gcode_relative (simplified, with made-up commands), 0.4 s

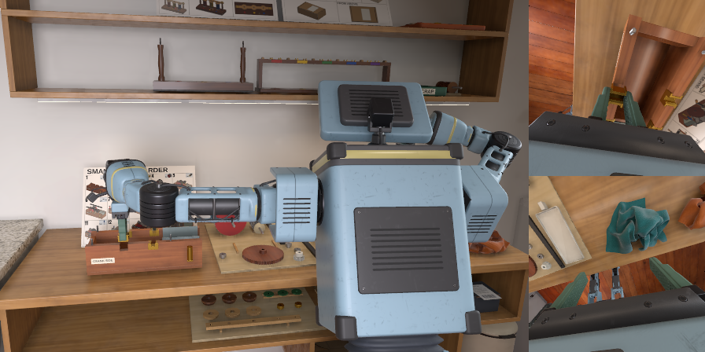R 381 -204 280, 0 0 -100, 0 -100 0, 110. L 294 733 130, 0 0 -100, 100 9 0, 25. Base. Camera -1065 449 654, 96 -11 -24, -11 -99 2

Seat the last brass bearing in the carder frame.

T2 G91 G1 X-0.1 Y0.1 Z-2.0 A0.0 B0.0 C0.0 S0.0
